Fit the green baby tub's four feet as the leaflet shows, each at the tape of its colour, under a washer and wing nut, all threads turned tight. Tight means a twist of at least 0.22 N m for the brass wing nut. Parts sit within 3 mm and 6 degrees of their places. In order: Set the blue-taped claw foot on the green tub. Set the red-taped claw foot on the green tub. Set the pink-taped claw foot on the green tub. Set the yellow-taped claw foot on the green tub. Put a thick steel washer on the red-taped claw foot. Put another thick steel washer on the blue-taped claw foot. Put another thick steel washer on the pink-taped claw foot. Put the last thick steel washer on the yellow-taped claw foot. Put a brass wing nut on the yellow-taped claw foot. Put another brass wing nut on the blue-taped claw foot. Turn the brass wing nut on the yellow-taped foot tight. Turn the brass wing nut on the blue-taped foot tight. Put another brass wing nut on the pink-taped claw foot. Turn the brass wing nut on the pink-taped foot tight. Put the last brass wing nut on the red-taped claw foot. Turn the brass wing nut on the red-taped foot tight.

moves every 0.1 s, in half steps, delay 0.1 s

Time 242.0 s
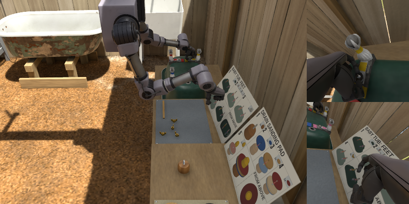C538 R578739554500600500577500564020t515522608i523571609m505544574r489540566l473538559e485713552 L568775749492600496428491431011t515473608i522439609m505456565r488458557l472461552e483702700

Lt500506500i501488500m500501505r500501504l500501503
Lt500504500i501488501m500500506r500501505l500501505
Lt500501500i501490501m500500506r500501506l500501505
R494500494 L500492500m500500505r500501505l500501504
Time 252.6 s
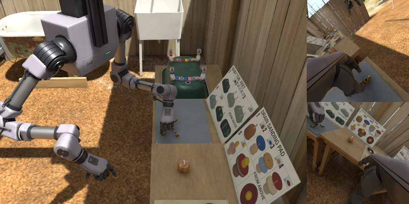C538 R438739429500600500600500495071t515488623i526605625m505544574r489540566l473538559e337686457 L508771533500600500515500599018t515476625i522431625m505456574r489460566l473462559e444714593

L498528501
L500514500
hold
hold
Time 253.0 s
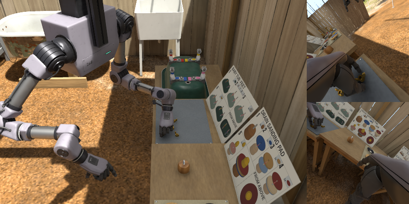C538 R438739430500600500600500495071t515488623i526605625m505544574r489540566l473538559e337686457 L507777533500600500515500599018t515476625i522431625m505456574r489460566l473462559e444714593

hold
Lt500495500i500501501
Lt500493500i500503501
Li500504500
Lt500494500i500506500
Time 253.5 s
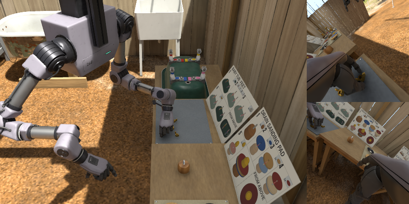C538 R438739430500600500600500495071t515488623i526605625m505544574r489540566l473538559e337686457 L507777533500600500515500599013t515472625i522432626m505456574r489460566l473462559e444714593

Lt500495500i500507500
Lt500494500
Lt500494499i500506499
Lt500493499i500507499
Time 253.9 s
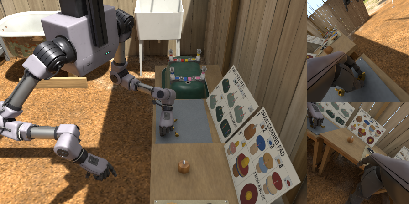C538 R438739430500600500600500495071t515488623i526605625m505544574r489540566l473538559e337686457 L507777533500600500515500599005t515468625i522439626m505456574r489460566l473462559e444714593

Lt500497499i500502499
Lt501493498i500507498m500500499r500500499l500500499
Lt501487496i499511496m500500497r500500497l500500497
Lt502484494i499515494
Lt502485495m500500497r500500497
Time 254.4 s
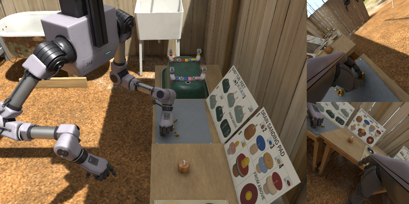C538 R438739430500600500600500495071t515488623i526605625m505544574r489540566l473538559e337686457 L507777533500600500515500599002t514465624i522441626m505456572r489460564l473462558e444714593

Lm500500497r500500497l500500498
Lm500500497l500500498
Lm500500497r500500497l500500498
Lm500500497r500499497l500500498
